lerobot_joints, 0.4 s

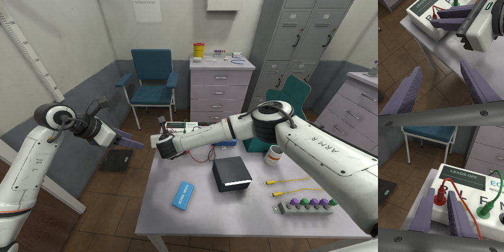R joints 81 12 -112 82 -159 67 106, 669 -51 82, 84 -7 -54, -9 -100 -1, 24. L joints 44 20 -26 94 -127 91 -19, 580 91 153, 34 -48 -81, -82 -57 0, 70. Torso joints 380. Base. Camera 152 -22 558, 74 -20 -65, -26 -96 0
{"right_j1.pos": 81.1, "right_j2.pos": 12.0, "right_j3.pos": -112.0, "right_j4.pos": 81.6, "right_j5.pos": -158.9, "right_j6.pos": 66.7, "right_j7.pos": 106.0, "right_grip.pos": 18, "left_j1.pos": 44.3, "left_j2.pos": 20.1, "left_j3.pos": -26.1, "left_j4.pos": 93.9, "left_j5.pos": -126.9, "left_j6.pos": 90.6, "left_j7.pos": -18.9, "left_grip.pos": 55, "t1.pos": 379.6, "forward.pos": 0.0, "left.pos": 0.0, "turn_left.pos": 0.0}

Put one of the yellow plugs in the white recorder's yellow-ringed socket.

{"right_j1.pos": 85.7, "right_j2.pos": 25.2, "right_j3.pos": -108.9, "right_j4.pos": 103.1, "right_j5.pos": -155.6, "right_j6.pos": 70.5, "right_j7.pos": 112.7, "right_grip.pos": 18, "left_j1.pos": 44.1, "left_j2.pos": 19.5, "left_j3.pos": -26.7, "left_j4.pos": 93.9, "left_j5.pos": -127.5, "left_j6.pos": 90.2, "left_j7.pos": -18.5, "left_grip.pos": 55, "t1.pos": 380.2, "forward.pos": 0.1, "left.pos": -0.1, "turn_left.pos": 0.0}
